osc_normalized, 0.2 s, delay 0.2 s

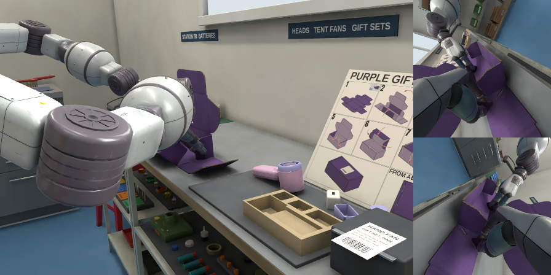R 765 -100 37, 60 0 -80, 0 100 0, 0, tips 19 49 153, 30 68 154, 5 66 153. L 763 109 38, 60 0 -80, 0 100 0, 0, tips 18 -46 152, 30 -65 154, 5 -64 154. Base. Camera 283 -1086 368, 44 86 -26, 88 -47 -6

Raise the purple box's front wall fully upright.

[0.000, 0.000, 0.000, 0.000, 0.000, 0.000, 0.99, 0.000, 0.000, 0.000, 0.000, 0.000, 0.000, 0.000, 0.000, 0.000, 0.000, 0.000, 0.000, 0.000, 0.000, 0.000, 0.96, 0.001, 0.008, 0.001, 0.002, -0.012, 0.002, -0.001, -0.010, 0.003, 0.000, 0.000, 0.000]
